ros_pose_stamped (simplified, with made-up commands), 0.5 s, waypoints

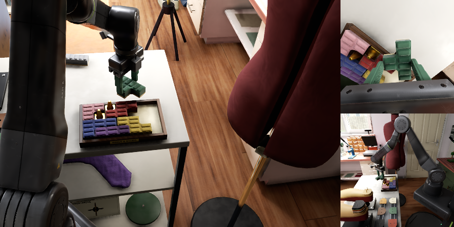R 544 218 87, 0 0 -100, 100 8 0, 64. Base. Camera -17 -338 798, 57 38 -73, 62 -78 7
pose: {position: {x: 0.5438, y: 0.2179, z: 0.0866}, orientation: {x: -0.678, y: -0.735, z: -0.002, w: 0.001}}
gripper: {position: 0.0638}
base: {forward: 0.0000, left: 0.0000, turn_left: 0.000}

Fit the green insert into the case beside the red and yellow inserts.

pose: {position: {x: 0.5340, y: 0.1343, z: 0.0870}, orientation: {x: -0.888, y: -0.459, z: 0.001, w: 0.000}}
gripper: {position: 0.0637}
